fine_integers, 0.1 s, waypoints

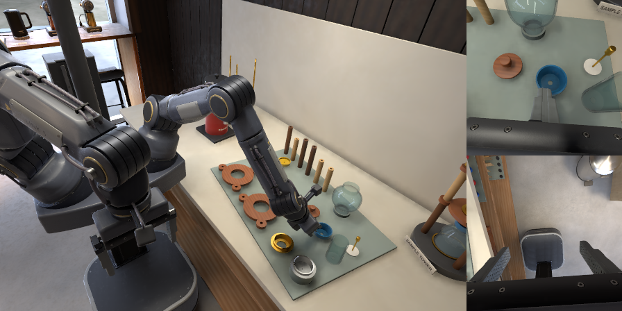R 511 -58 318, 0 0 -100, 0 -100 0, 110. L 550 466 63, 11 63 -77, 98 -18 0, 0. Base. Camera 851 -121 781, -63 50 -60, 60 80 4
51063,-5788,31786,31406,5,-29,11000,55006,46551,6255,-20000,-16628,-7219,0,0,0,0

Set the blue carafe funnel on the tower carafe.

51068,-5715,31782,31411,6,-15,11000,55995,47760,6637,-19920,-16654,-7210,4000,1,-57,-3
